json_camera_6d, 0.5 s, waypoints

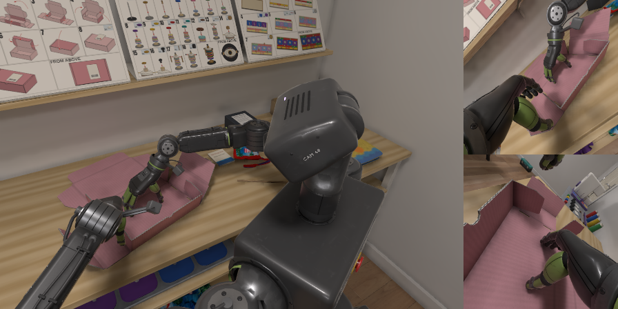R -286 172 969, -5 83 56, -80 30 -52, 90, tips 15 -6 124, 21 99 125, 4 99 126, -13 100 122, -28 100 105. L -287 187 744, -9 71 70, 36 68 -64, 65, tips 15 -7 125, 21 -86 125, 4 -86 125, -12 -87 122, -27 -87 109. Base. Camera 1466, 2 -82 -57
{"right": {"position": [-0.286, 0.172, 0.969], "rotation": [0.599, 0.474, -0.646, -0.800, 0.305, -0.517], "gripper": 0.090, "thumb": [0.015, -0.006, 0.124], "index": [0.021, 0.099, 0.125], "middle": [0.004, 0.099, 0.126], "ring": [-0.013, 0.100, 0.122], "little": [-0.028, 0.100, 0.105]}, "left": {"position": [-0.287, 0.187, 0.744], "rotation": [0.926, -0.196, 0.322, 0.365, 0.679, -0.637], "gripper": 0.065, "thumb": [0.015, -0.007, 0.125], "index": [0.021, -0.086, 0.125], "middle": [0.004, -0.086, 0.125], "ring": [-0.012, -0.087, 0.122], "little": [-0.027, -0.087, 0.109]}, "base": [0.000, 0.000, 0.000]}

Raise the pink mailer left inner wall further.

{"right": {"position": [-0.284, 0.183, 0.977], "rotation": [0.601, 0.466, -0.649, -0.799, 0.316, -0.512], "gripper": 0.075, "thumb": [0.014, 0.008, 0.126], "index": [0.021, 0.099, 0.126], "middle": [0.004, 0.094, 0.127], "ring": [-0.013, 0.099, 0.122], "little": [-0.028, 0.100, 0.105]}, "left": {"position": [-0.323, 0.201, 0.742], "rotation": [0.991, -0.082, 0.107, 0.132, 0.751, -0.647], "gripper": 0.036, "thumb": [0.015, -0.020, 0.125], "index": [0.021, -0.072, 0.125], "middle": [0.004, -0.072, 0.125], "ring": [-0.012, -0.073, 0.122], "little": [-0.027, -0.074, 0.109]}, "base": [0.000, 0.000, 0.000]}
